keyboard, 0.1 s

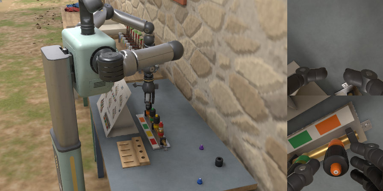R 28 890 1652, 1 100 -2, 14 2 99, 43, tips 0 -31 145, 23 30 147, 0 30 147, -23 29 147. L 37 808 1943, 1 100 0, 91 -1 -41, 20, tips 0 20 129, 23 -102 129, 0 -18 130, -23 -102 129. Base. Camera 1006, 0 45 89, 100 0 0

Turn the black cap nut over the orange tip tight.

R> q12
